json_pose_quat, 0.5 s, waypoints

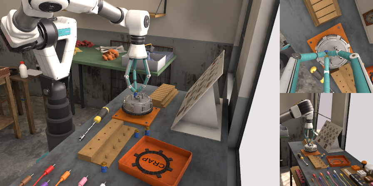R 471 6 112, 0 0 -100, 59 -81 0, 6, tips 0 -9 198, 9 4 198, -8 6 198. Base. Camera 848 -803 482, -37 84 -40, 91 42 4
{"arm": {"position": [0.471, 0.006, 0.112], "rotation": [0.001, -0.950, -0.311, -0.002], "gripper": 0.006, "thumb": [0.000, -0.009, 0.198], "index": [0.009, 0.004, 0.198], "middle": [-0.008, 0.006, 0.198]}, "base": [0.000, 0.000, 0.000]}

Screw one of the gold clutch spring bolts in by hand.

{"arm": {"position": [0.472, 0.006, 0.110], "rotation": [0.001, -0.993, -0.120, -0.001], "gripper": 0.000, "thumb": [0.000, 0.000, 0.195], "index": [-0.006, -0.003, 0.192], "middle": [0.006, -0.003, 0.192]}}
